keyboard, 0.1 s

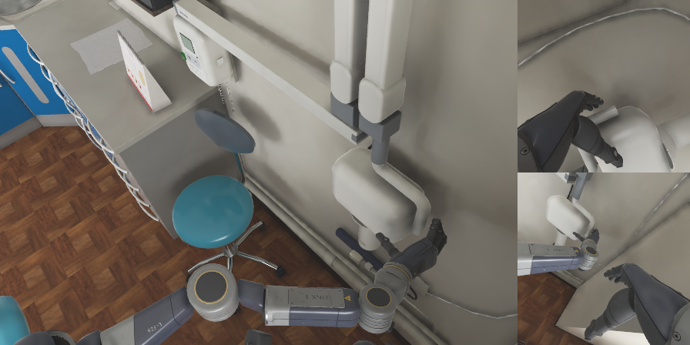R 38 690 138, 0 100 0, 78 0 62, 96, tips 15 -12 123, 21 106 124, 4 106 125, -13 107 122, -28 104 102. L 207 853 464, -3 34 94, -100 0 -3, 96, tips 15 12 123, 21 -106 124, 4 -106 125, -13 -107 122, -28 -104 102. Camera 1979, -12 78 62, 99 15 0

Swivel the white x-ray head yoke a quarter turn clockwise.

L> a1 f3 w9
